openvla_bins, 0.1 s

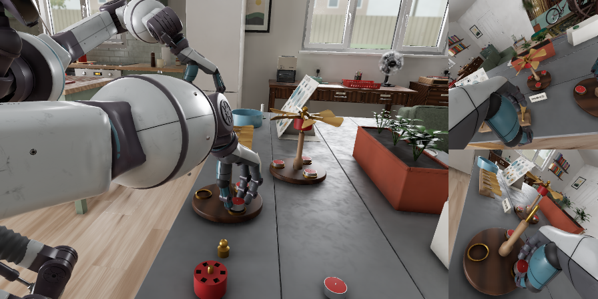R 32 119 708, -2 94 34, 73 -21 65, 30, tips 22 32 153, 34 82 154, 9 83 154. L -69 -161 950, -3 94 34, -98 4 -20, 52, tips 21 -21 153, 34 -94 155, 9 -94 155. Base. Camera 406, 3 -94 -34

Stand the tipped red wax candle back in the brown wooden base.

128 131 129 128 128 128 33 128 128 128 128 128 128 128 128 128 128 128 128 128 128 128 112 128 128 128 128 128 128 128 128 128 128 128 128
